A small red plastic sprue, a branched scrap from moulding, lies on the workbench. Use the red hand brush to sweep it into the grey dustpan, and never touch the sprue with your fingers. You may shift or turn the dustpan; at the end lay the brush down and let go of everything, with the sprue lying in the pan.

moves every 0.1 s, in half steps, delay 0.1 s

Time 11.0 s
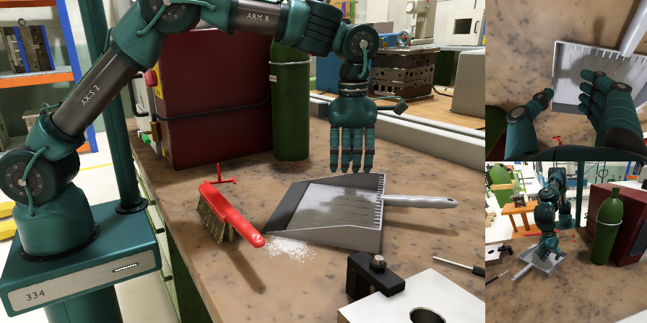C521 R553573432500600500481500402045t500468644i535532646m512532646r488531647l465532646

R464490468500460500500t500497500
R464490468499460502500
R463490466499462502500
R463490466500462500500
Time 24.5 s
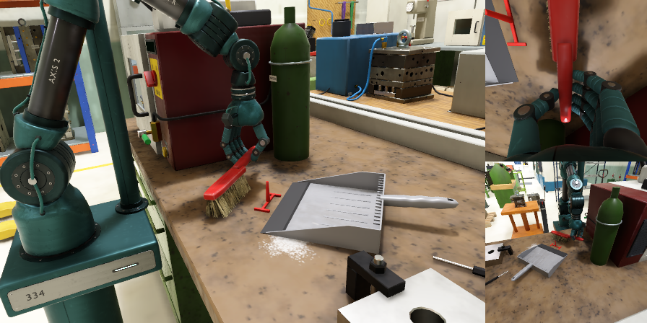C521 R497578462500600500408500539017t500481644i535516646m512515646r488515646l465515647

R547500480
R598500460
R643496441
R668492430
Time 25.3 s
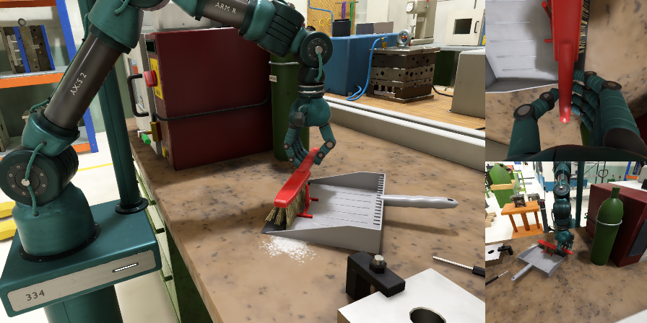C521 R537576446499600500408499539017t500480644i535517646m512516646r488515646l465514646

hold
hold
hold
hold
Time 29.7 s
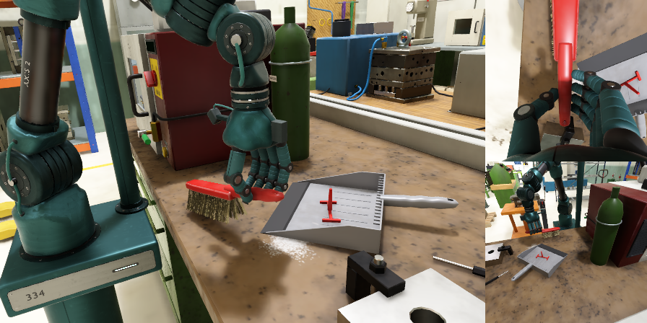C521 R500567387500600500575500566017t500480644i535516646m512515646r488514646l465513646

R476508462499536502500
R481528471502528501500i500490496m500490496l500493498
R488546479502520501500
R494546491502510501500
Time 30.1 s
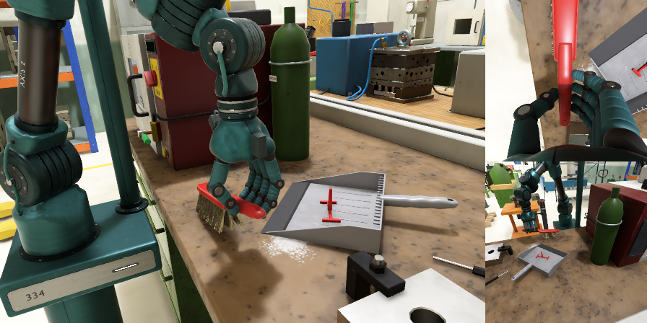C521 R495570380500600500589500545017t500480644i535516646m512515646r488515646l465514646

R498534496
R500520500
R499508502i500493498m500491497l500490496
hold
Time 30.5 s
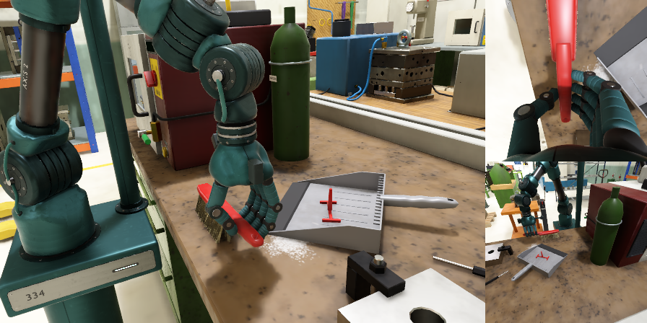C521 R494578379499600501591500541017t500480644i535515645m512515645r488515646l465515647

hold
hold
R500500500498500499500t500511496i500496499m500496498r500496498l500495498
Rt500499500i500499500m500499500r500499500l500499500
Ri500501500m500501500r500501500l500501500
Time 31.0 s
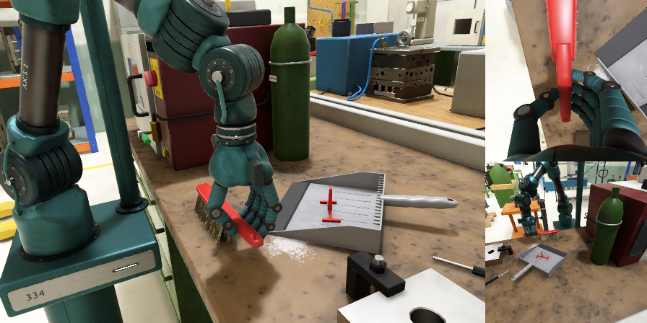C521 R494578379499600501591500541017t500479644i535515645m512515645r488515646l465515647

hold
Rt500500499i500501500m500501500r500502500l500501500
Rt500499500i500502500m500501500l500502500
Rt500496500i500505500m500506500r500505500l500505500
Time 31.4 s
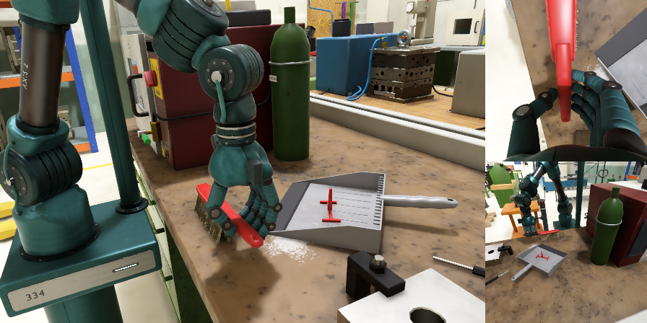C521 R494578379500600500591500541021t500477644i535516645m512516646r488517646l465516647

Rt500494500i500507501m500506501r500507500l500508500
Rt500495500m500506501
Rt500498500
Rm500502500
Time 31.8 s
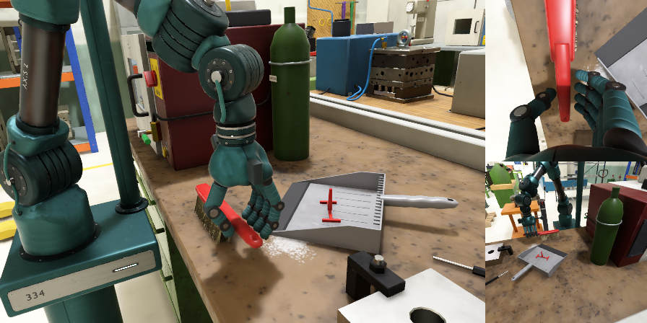C521 R494578379500600500591500541031t500473645i535522646m512522646r488523646l465523647

Rt500501500
R500490500m500501500l500500499
R500472500
R500448500t500497499i500505500m500504500r500504500l500503499
R500424500t500493499i500508500m500507500r500507500l500507500
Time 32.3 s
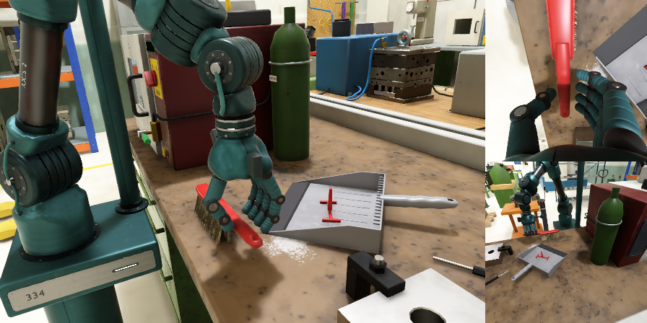C521 R494574379500600500591500541032t500473645i535523646m512524646r488524646l465524646

R500412500t500494500m500507500
R500414500
R500428500
R500448500
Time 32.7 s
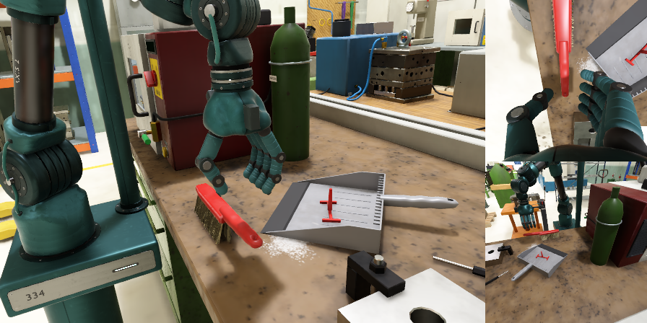C521 R494556379500600500591500541044t500468644i535531646m512531647r488530646l465530646

R500468500
Rt500499500
R502498501
hold
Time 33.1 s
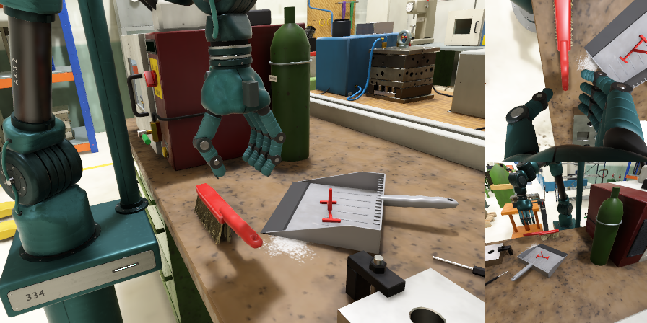C521 R494550379500600500591500541045t500468644i535531646m512531647r488531646l465531646

R500500500
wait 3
R500502497
hold
hold
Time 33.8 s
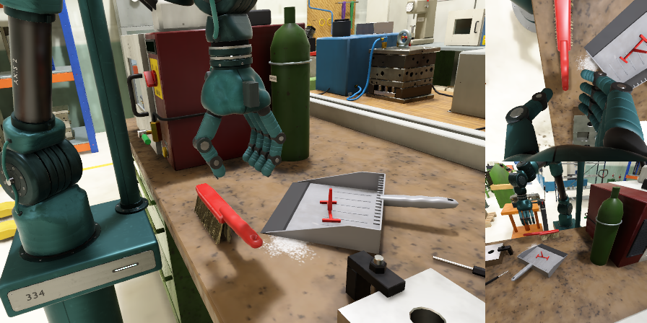C521 R494550378500600500591500541045t500467644i535531646m512531647r488531646l465531646

hold
hold
hold
hold
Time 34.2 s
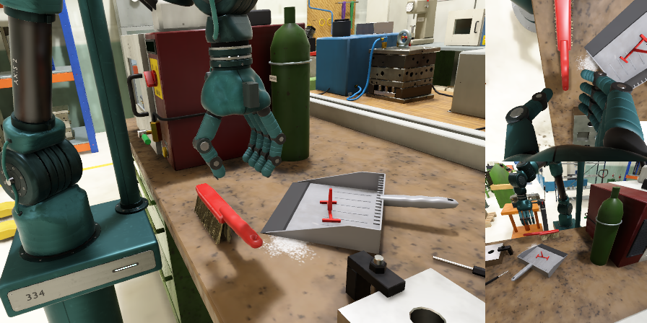C521 R494550378500600500591500541045t500467644i535531646m512531647r488531646l465531646

hold
hold
hold
hold
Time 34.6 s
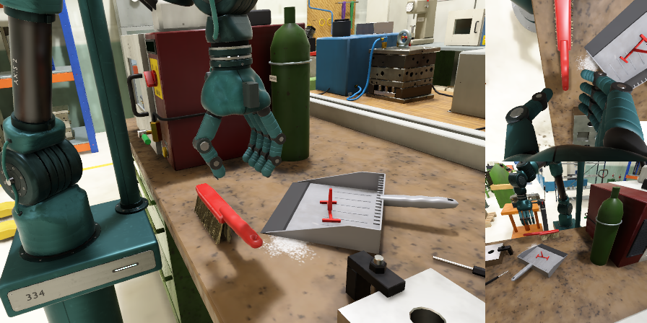C521 R494550378500600500591500541045t500467644i535531646m512531647r488531646l465531646

done
